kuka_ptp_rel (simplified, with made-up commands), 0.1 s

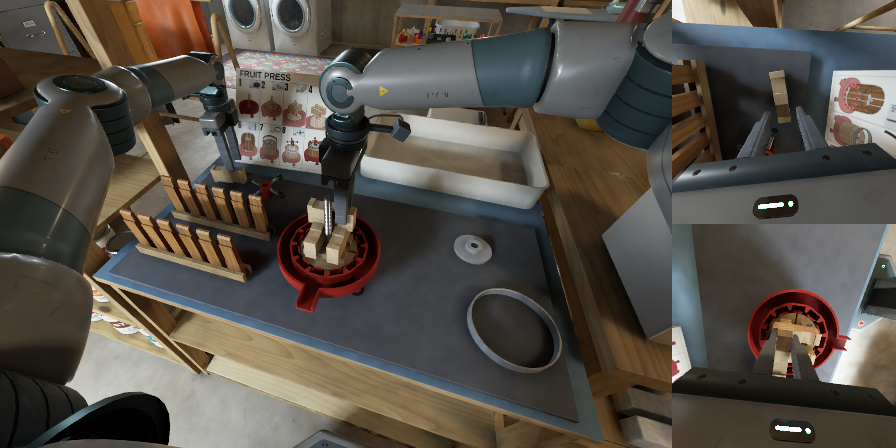R joints 106 -1 -102 89 -74 78 -3, 546 132 172, 1 1 -100, -100 2 -1, 25. L joints 94 40 -109 40 105 -82 -81, 754 538 87, 0 0 -100, 98 18 0, 46. Torso joints 657. Base. Head 17 46. Camera 134 26 583, 66 20 -72, 29 -96 0

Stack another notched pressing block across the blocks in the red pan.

R: GRIP(0.0)
L: PTP_REL {A1 -0.79, A2 -0.07, A3 0.11, A4 -0.30, A5 -0.01, A6 0.64, A7 -0.21}
